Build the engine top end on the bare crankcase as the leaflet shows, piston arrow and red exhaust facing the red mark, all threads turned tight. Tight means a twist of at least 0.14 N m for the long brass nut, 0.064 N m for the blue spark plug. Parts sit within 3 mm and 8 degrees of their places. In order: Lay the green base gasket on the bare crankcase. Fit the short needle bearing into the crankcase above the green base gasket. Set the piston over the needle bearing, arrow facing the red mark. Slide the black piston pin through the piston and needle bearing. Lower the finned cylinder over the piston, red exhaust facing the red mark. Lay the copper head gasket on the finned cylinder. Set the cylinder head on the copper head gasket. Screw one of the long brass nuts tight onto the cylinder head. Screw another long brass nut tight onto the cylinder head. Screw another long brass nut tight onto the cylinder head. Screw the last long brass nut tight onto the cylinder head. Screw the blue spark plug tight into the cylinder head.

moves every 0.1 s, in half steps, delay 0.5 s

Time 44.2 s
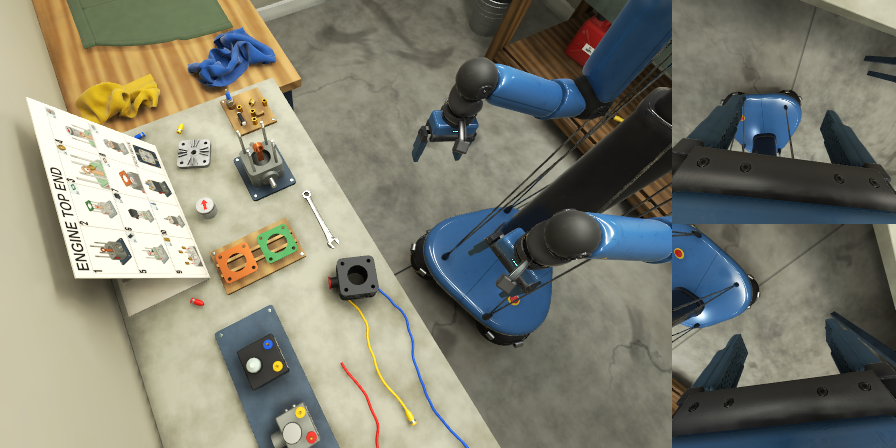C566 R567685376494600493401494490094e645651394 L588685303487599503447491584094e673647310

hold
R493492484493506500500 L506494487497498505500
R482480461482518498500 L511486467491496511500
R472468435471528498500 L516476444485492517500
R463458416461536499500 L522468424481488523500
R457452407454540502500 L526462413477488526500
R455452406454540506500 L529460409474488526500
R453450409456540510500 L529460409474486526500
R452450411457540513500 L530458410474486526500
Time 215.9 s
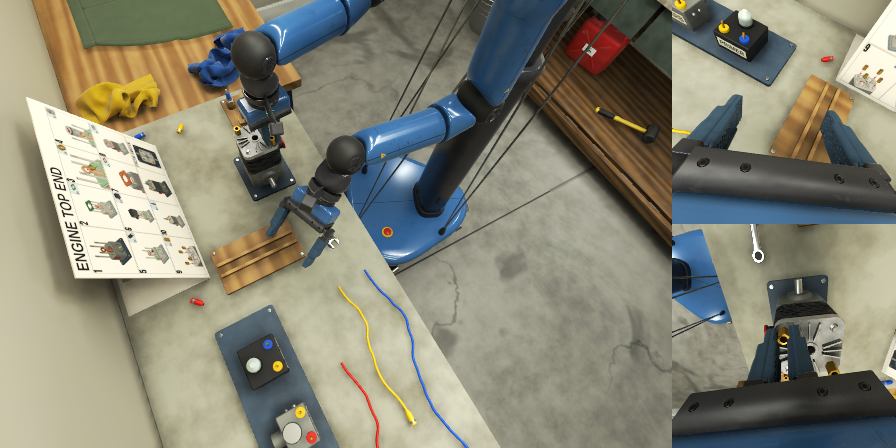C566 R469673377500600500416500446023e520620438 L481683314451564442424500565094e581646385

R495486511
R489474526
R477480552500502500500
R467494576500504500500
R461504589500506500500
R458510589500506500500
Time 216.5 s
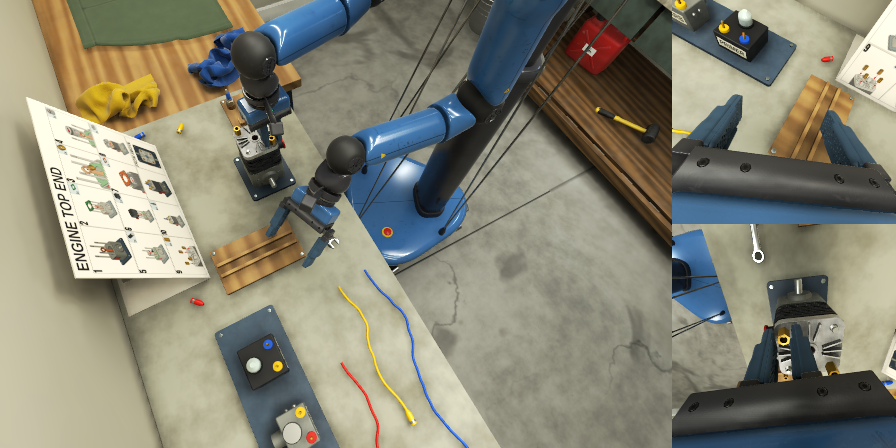C566 R469673377500600500416500446019e520620438 L481683314451564442424500565094e581646385

R461524584500506500500
R465542575
R471562562500504500500
R478576550500506500500
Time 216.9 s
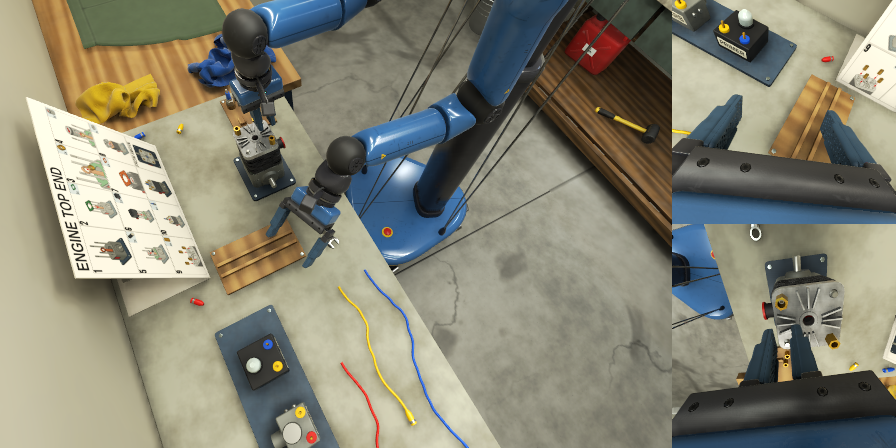C566 R462670392500600500414500448019e519625447 L481683314451564442424500565094e581646385

R484584540500506500500
R485584531502506501500
R489570526502504501500
R492550516500502500500
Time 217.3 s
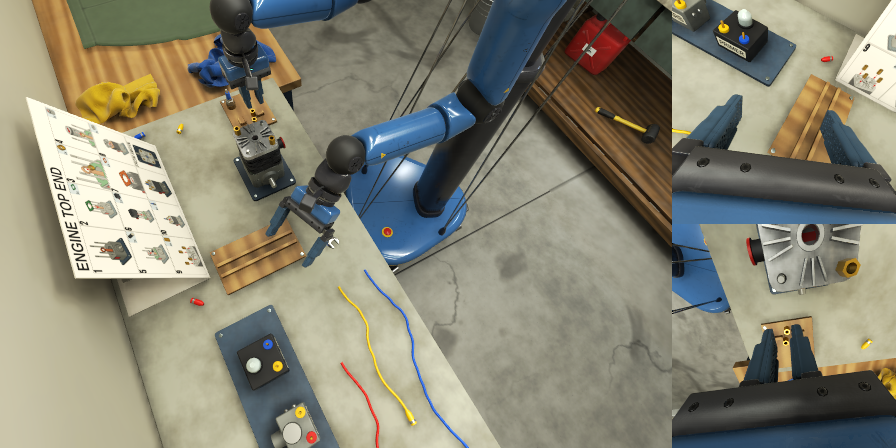C566 R455677408500600500413500451019e518629456 L481683314451564442424500565094e581646385

R495526508
hold
hold
hold
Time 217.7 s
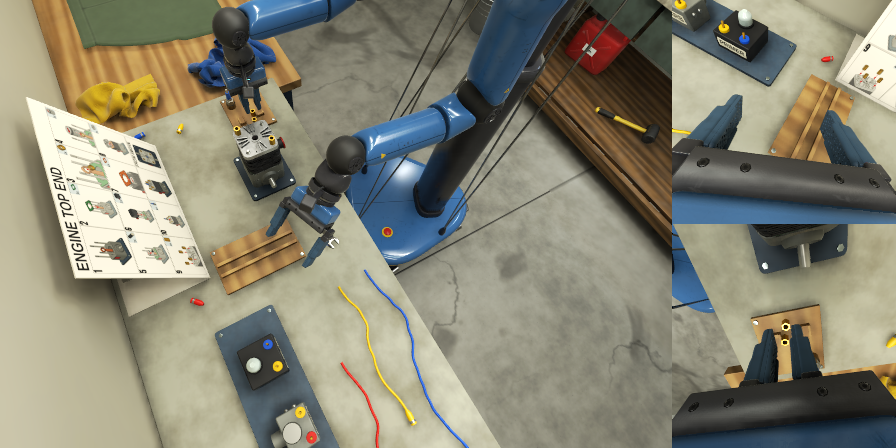C566 R451695416500600500411501455019e518630459 L481683314451564442424500565094e581646385

R507486516502464508500 L500500500500500500460
R511472531507428516500 L500500500500500500460
R514466537510416518500 L502498501500500500460
R514464537512412515500 L502496504502498501460
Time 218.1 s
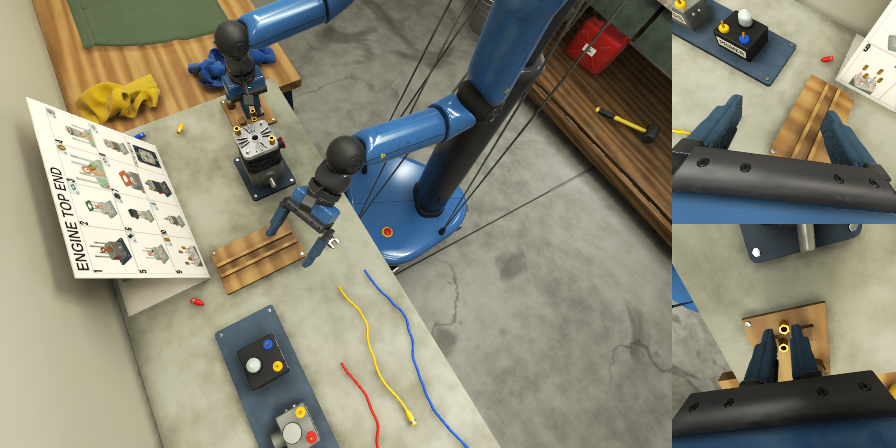C566 R450700418500600500411500455019e517630460 L481683314451564442424500565094e581646385

R514466537517412515500 L502490520512490507460
R512468538519414514500 L502484542525478513460
R513466536522414514500 L505488571536464518472
R513466536525414513500 L504496595543454522500
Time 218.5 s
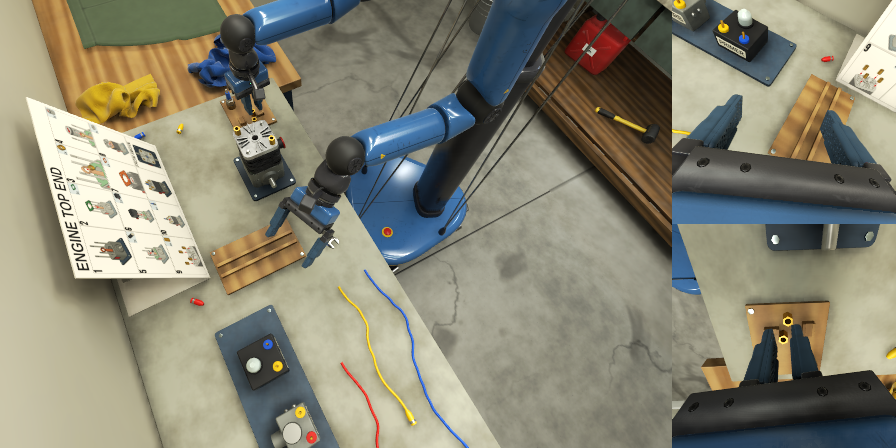C566 R452695423490600502438496422019e525636464 L480683314451565442424500565077e580646385

R514466537529414514500 L507500606544450523500
R513466539532416513500 L507502609544448523500
R512464538535418512500 L506504610546444521500
R513464536539418510500 L505504609545442519500
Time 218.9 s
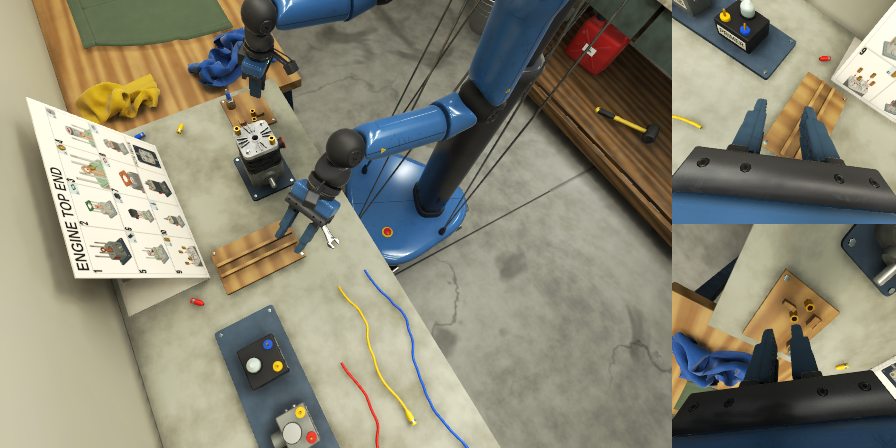C566 R455687431477597505499505400019e535641470 L481680323454570445415483550020e582646385

R513466536541420509500 L505504609543442518500
R513466536541422509500 L504504611540440516500
R513464536544422509500 L504504611539438513500
R512464538550424507500 L504504611539438510500
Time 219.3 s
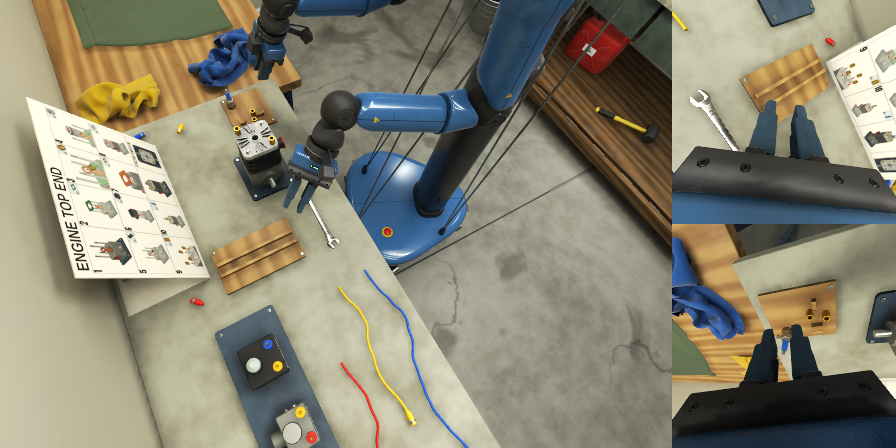C566 R458679440463592508557530423019e545645476 L483681347461579453410457503020e584646381

R512464538551426509500 L499506610537438509500
R513464536554428508500 L489508609535436508500
R514464537557430507500 L473516603533434507500
R513464536560432507500 L456522597533432504500
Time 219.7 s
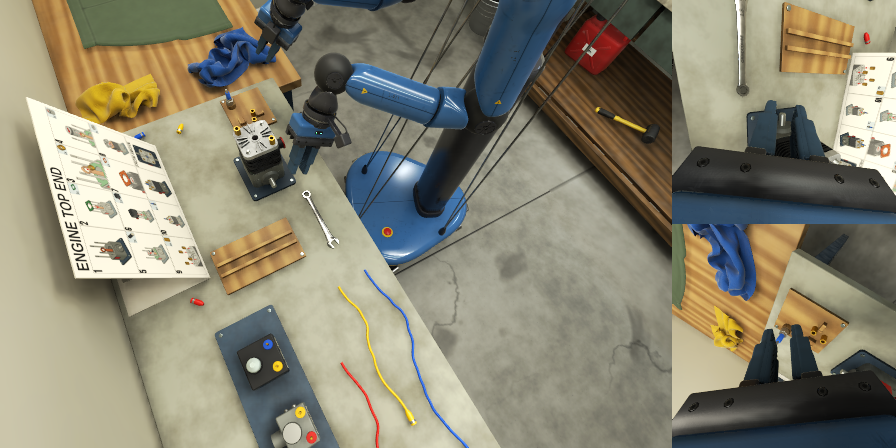C566 R460672446452587510583549473019e554646482 L483681368468587462423453457020e578646378

R513464536562434506500 L438526584529432502500
R513464536563436504500 L427530572528432501500
R513464536563438504500 L418534559527430498500
R512466534561444505500 L414536550525430497500
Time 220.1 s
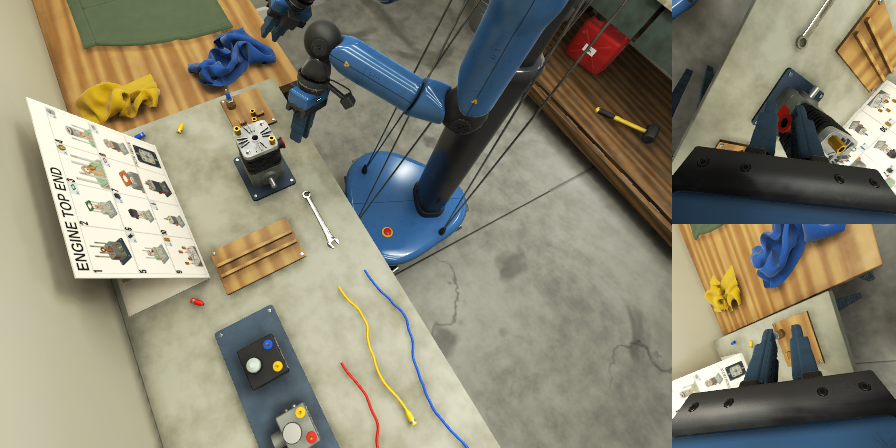C566 R464663456439578513573549548019e562647487 L481684394479594474464468412020e566647381

R507480519538468503500 L412536546522430495500
R504494505513490501500 L414534543520432494500
L427528534516442493500
R498500499 L445520527513456494500
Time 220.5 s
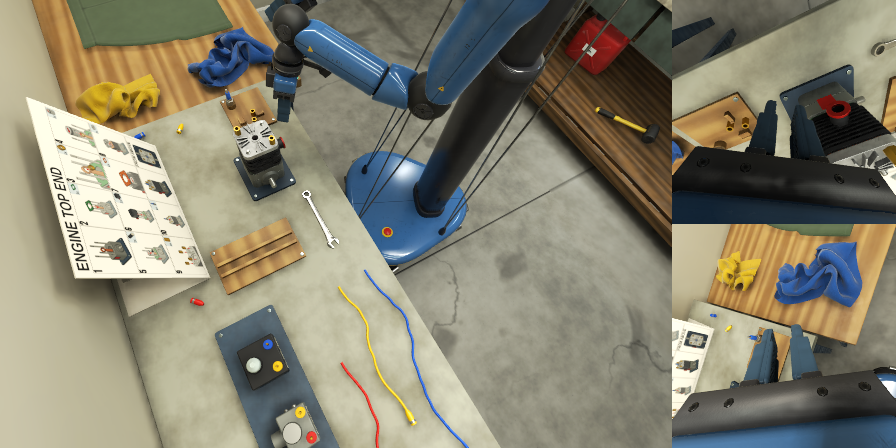C566 R466656463430569516541521589019e571646493 L468689409488598484508485401020e546643389

L470510514508476498500
hold
hold
hold
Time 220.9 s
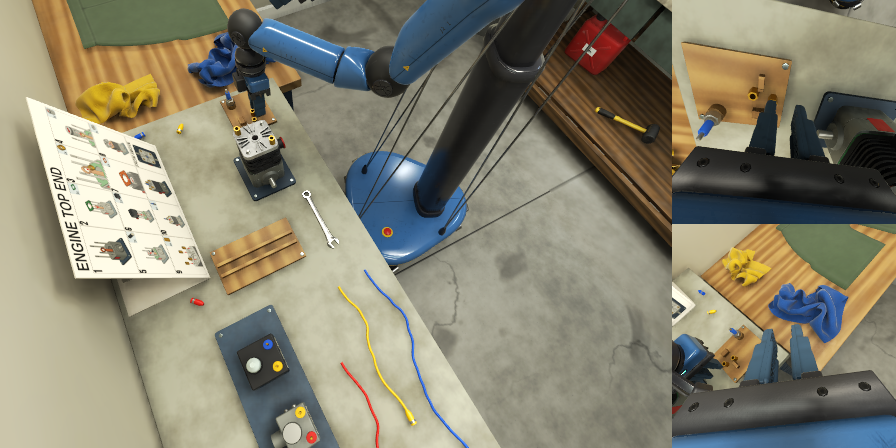C566 R468653467425564516521500598019e575646495 L448698420499600497560498420020e524633396

hold
hold
L497502501
R498502499 L497502501
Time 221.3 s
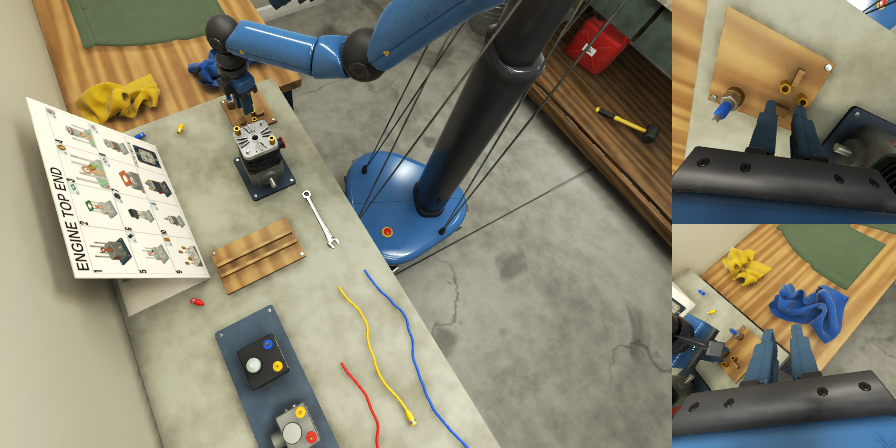C566 R467653467425564516521500598019e575646495 L445699422500600500568500427020e520630396

hold
L500498500
hold
hold
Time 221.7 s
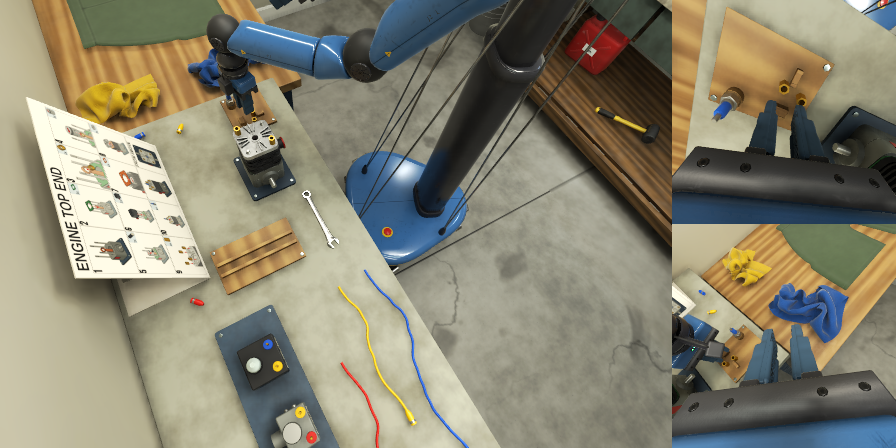C566 R467653466425564516521500598019e575646495 L445699422500600500568500427020e520630396

B499503500
B495511501
R501498498 B491519502
B490522502
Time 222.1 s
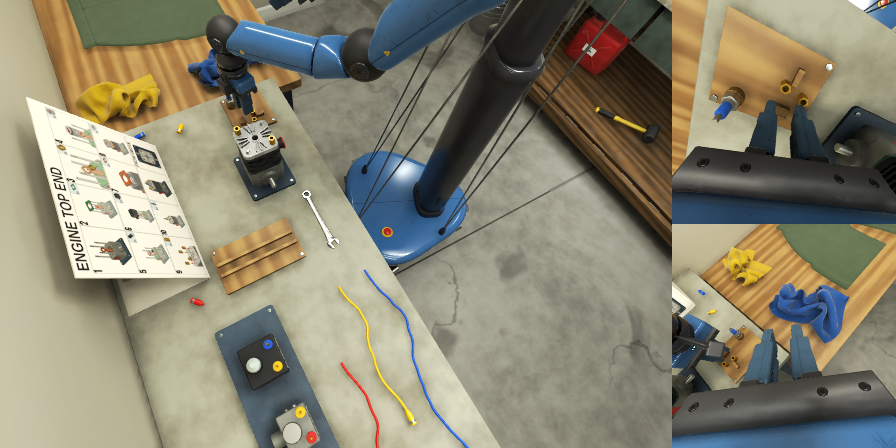C566 R467653466425564516521500598019e575646495 L444699422500600500568500427020e519630397

B492516502
hold
hold
hold
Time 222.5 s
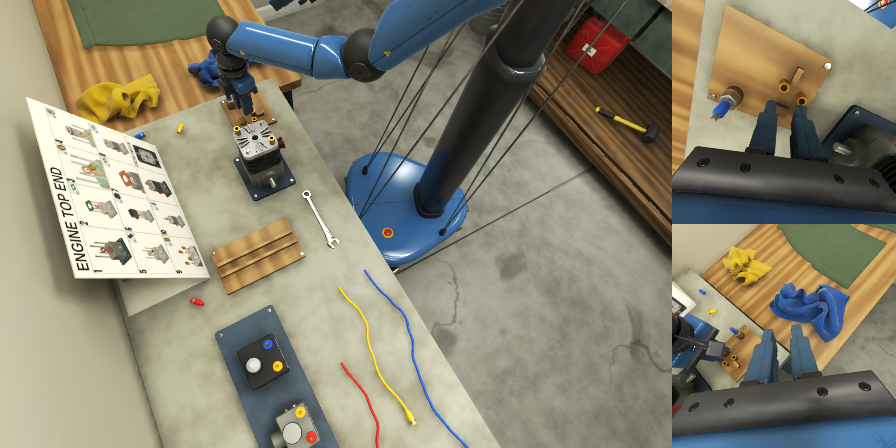C566 R468653464425565516521501598019e577646491 L445700420500600500568500427020e522630392

hold
hold
hold
hold
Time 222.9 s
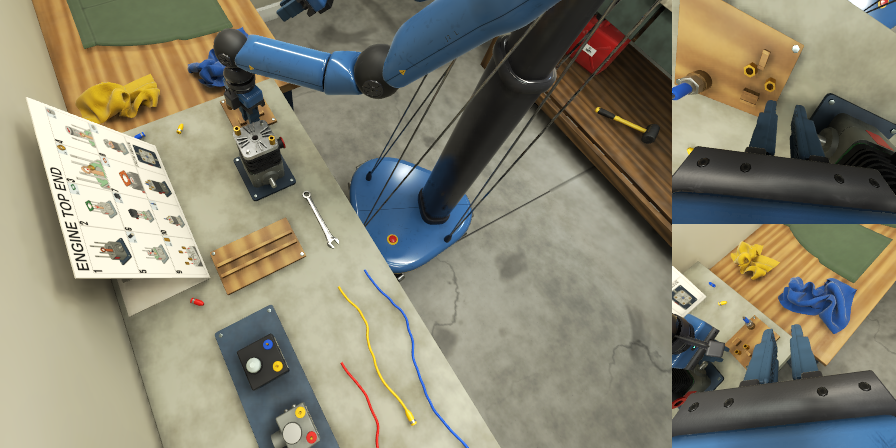C566 R473652455425564516521500598019e579646486 L450699411499600501568501427020e525630388

hold
hold
hold
R489520491496508491500 L488480497503486495500
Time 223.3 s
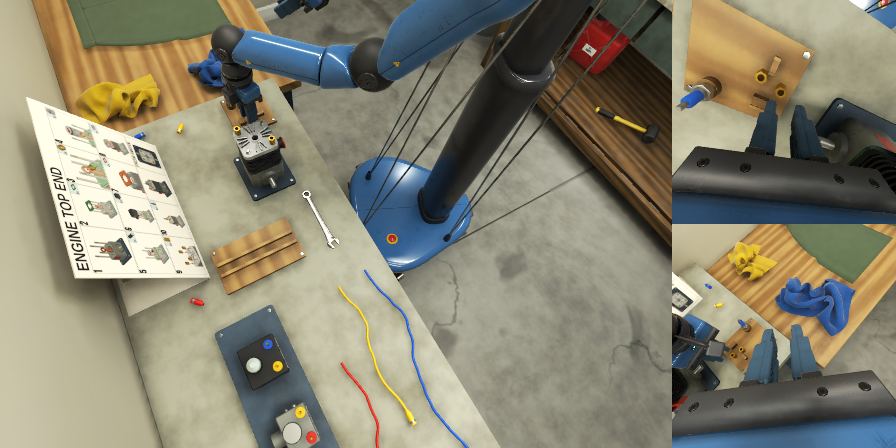C566 R471653459425564516521501598019e579646487 L448700414500600500568500427020e524630389

R484536473495516482500 L477454483508468491500
R478550456493524474500 L465432469514454490500
R473564445490530468500 L460420463518446490500
R469568440486532465500 L457414456521440489500
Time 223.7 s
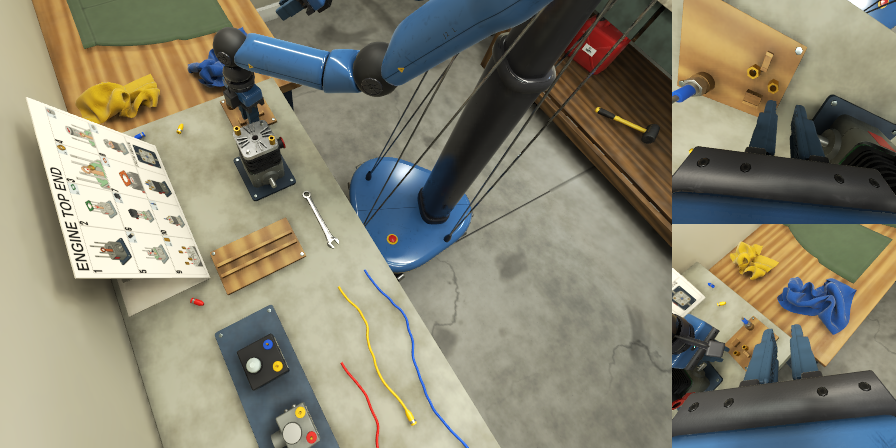C566 R472653458425564516521500598019e579646487 L449699413500600500568500427020e524630388

R469570440484534466500 L460418451521440492500
R471570441481534467500 L472428440522440495500
R471568441480534468500 L486444425522440495500
R473566438476534471500 L503464412522440499500
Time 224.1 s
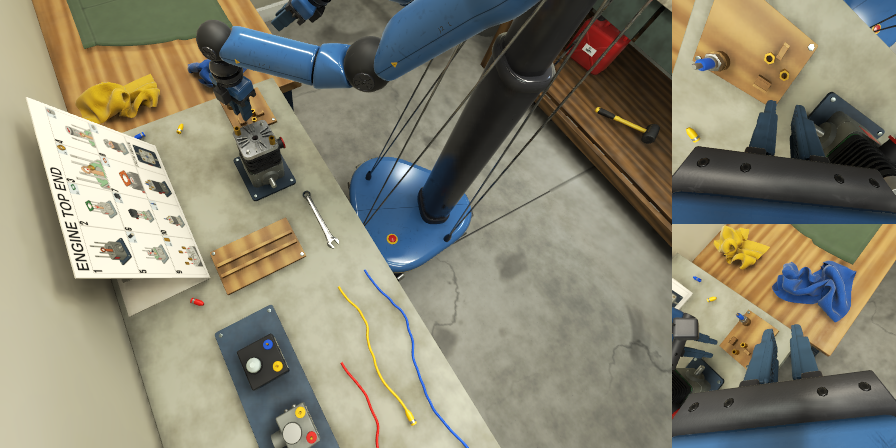C566 R468662451438576522535501594019e563647477 L443688409505600509585500448020e517625384

R472566435473532471500 L517482402522440502500
R469566436472532473500 L527498401523440505500
R469564436472532477500 L532508404522440507500
R474554448476526482500 L538516408520440510500
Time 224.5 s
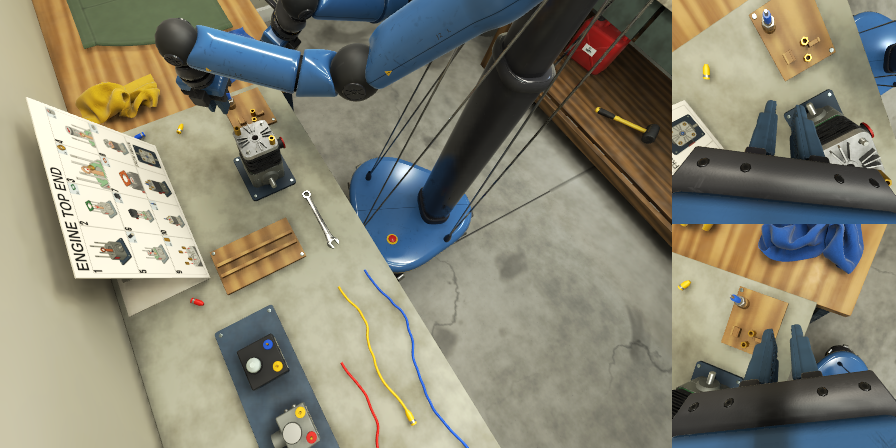C566 R461678438466591524558500581019e543643464 L436671396502596527600501492020e515624374

R481538462481520488500 L544520412519440512500
R491520480489510495500 L549524415517440515500
L552528417514440516500
L554530421513440517500
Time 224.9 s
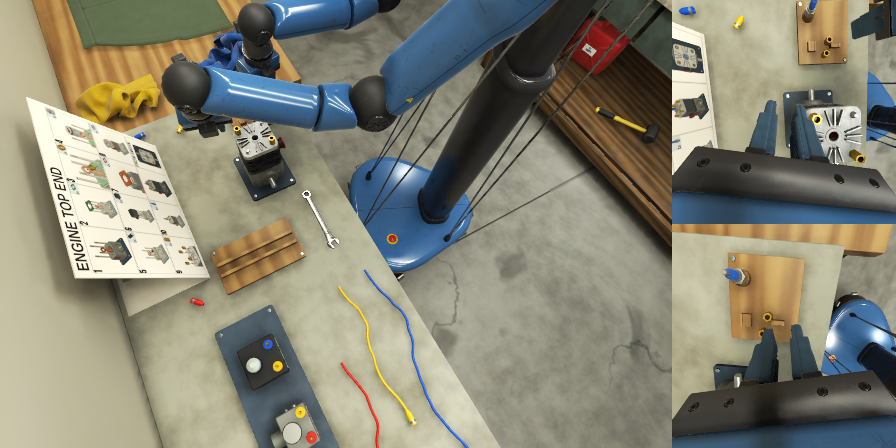C566 R454693423492599511577499564019e526634456 L439668375483590540593500538020e529634363

L554530421512442519500
L554530421507444519500
L551530423504446519500
L543526435503454518500
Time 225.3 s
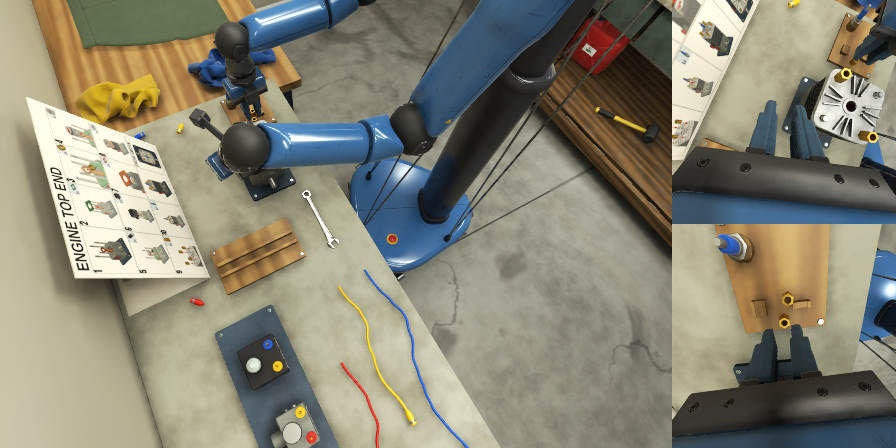C566 R450700416500600500584499554019e520630454 L449673355456581538566500575020e551643362

L535520449501464513500
L518510471500480507500
L505504492499494502500
L500502500
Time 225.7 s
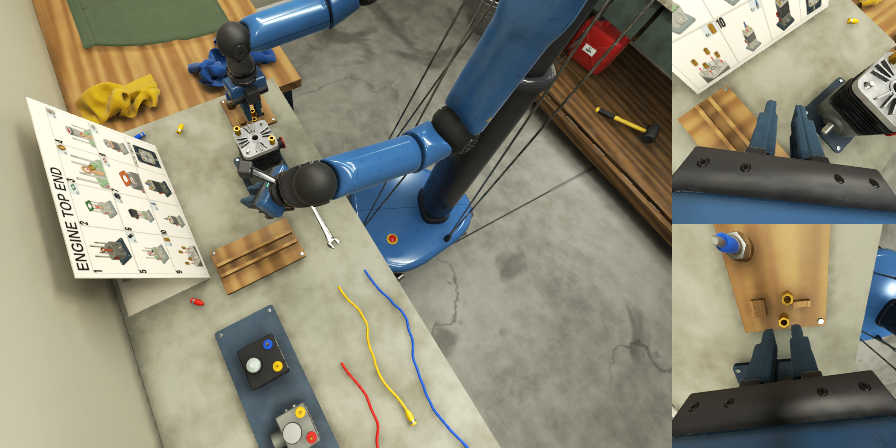C566 R451700416500600500584500554019e520630454 L463680335429569516522500598020e571647369

hold
hold
hold
L502498501
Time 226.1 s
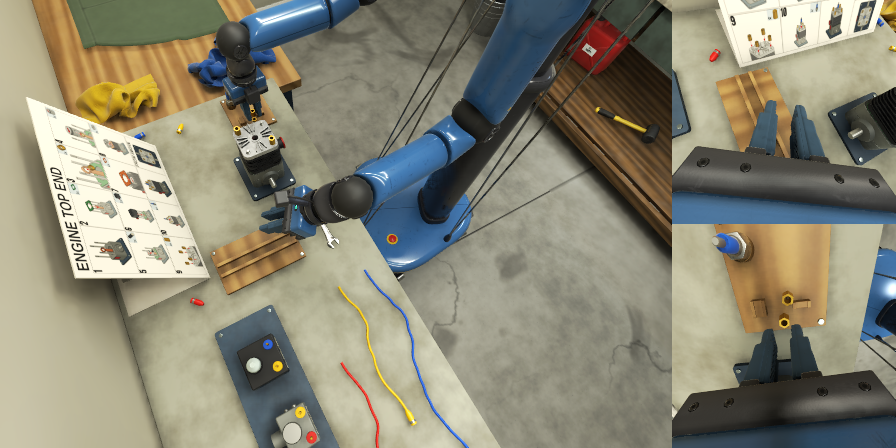C566 R451700417500600500584500554019e520631454 L468683328423564504505500600020e577647373

R503498499 L503498499
hold
hold
hold
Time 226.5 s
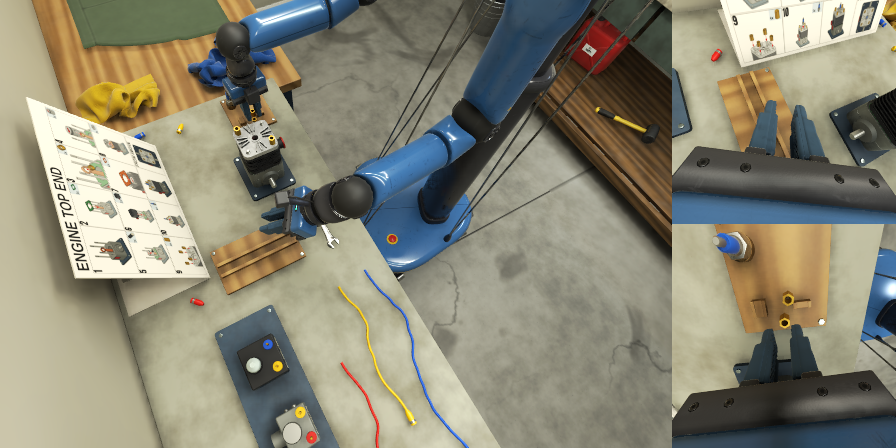C566 R451700416500600500584500554019e520631454 L467683328424564504505500600020e577647373

R500512500500510500500
R502524501500516500500
R502526501500514500500
R502524501500510500500
R500520500
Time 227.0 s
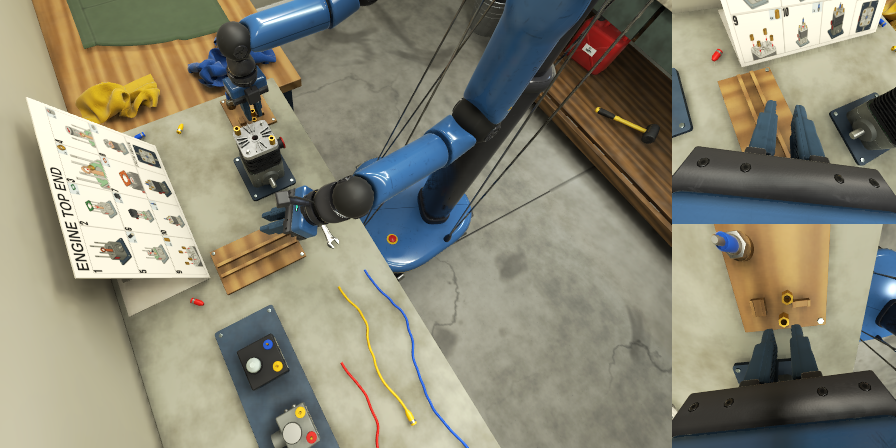C566 R451700416500600500584500554019e520631454 L468683328424564504505500600020e577647373

R500516500
R501510498
hold
hold
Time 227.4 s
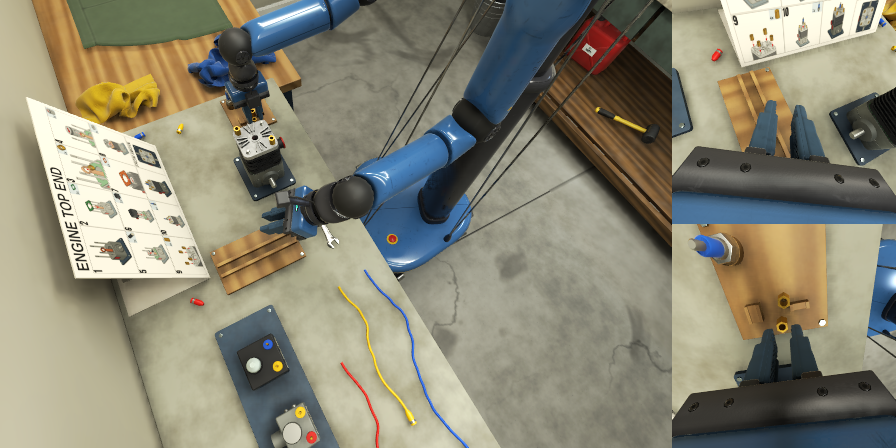C566 R451706417500600500589500545019e520630454 L468683328424564504505500600020e577647373

hold
R499498502500500500488
hold
R500500500
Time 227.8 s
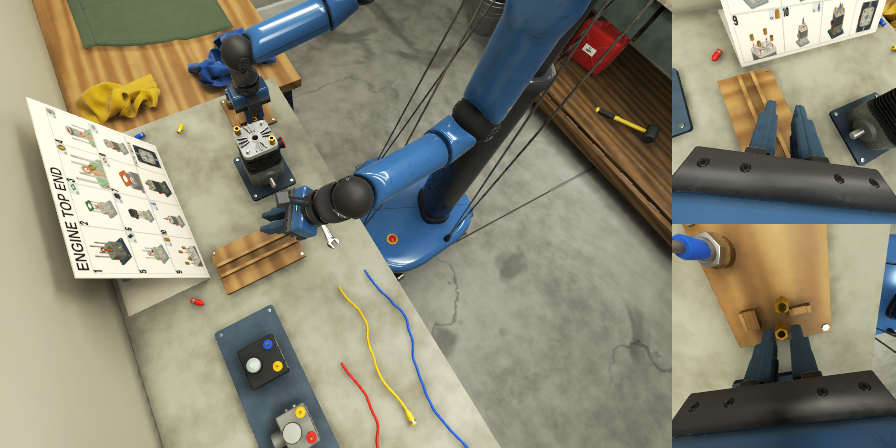C566 R451708416500600500589500545019e519630454 L468683328424564504505500600020e577647373

hold
hold
hold
hold
hold
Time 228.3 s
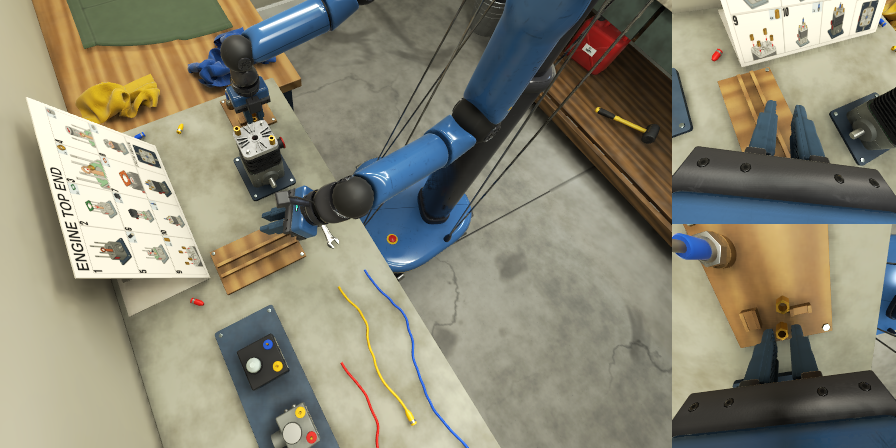C566 R451708416500600500589500545012e519630454 L468683328424564504505500600020e577647373

R503474492498490499500
R503446483498476499500
R505422470500456500500
R507408459500436500500
R506402452500428500500
R507402450500428500500
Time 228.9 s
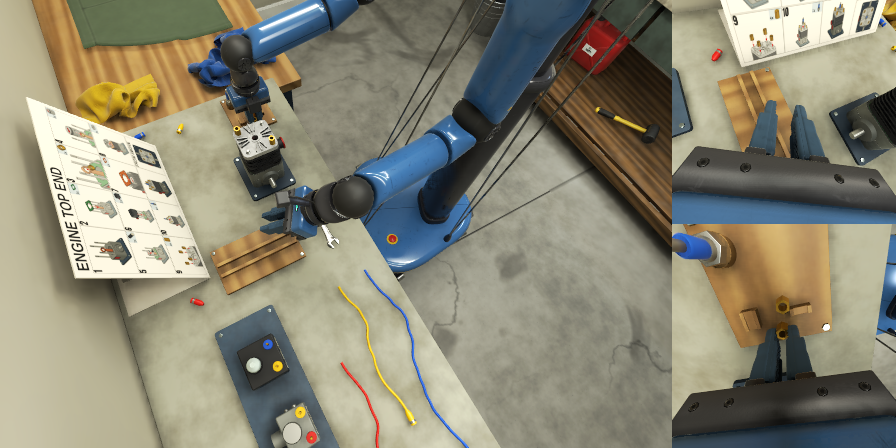C566 R451704415500600500587500550012e520630454 L468683328424564504505500600020e577647373

R509404449501428498500
R507408443501426498500
R510420431500426500500
R514440417500426500500
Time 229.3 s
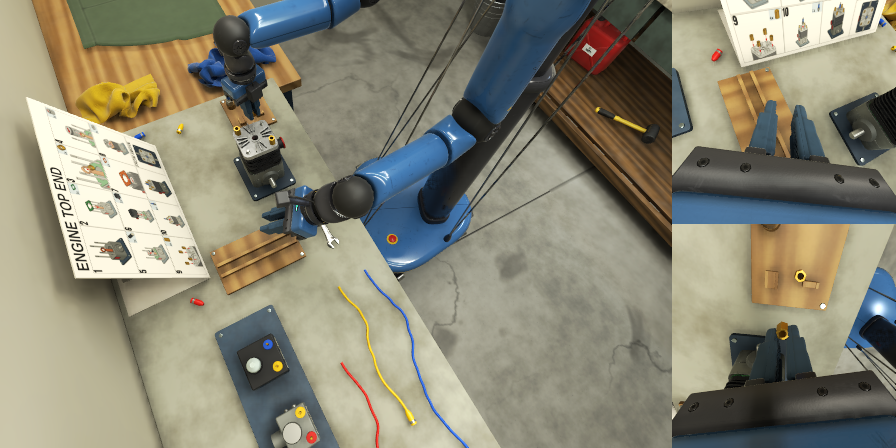C566 R453684406500600500554501584012e520629450 L468683328424564504505500600020e577647373

R515480405500426500500
R514516402498430499500
R513530419498442499500
R509528440499456502500
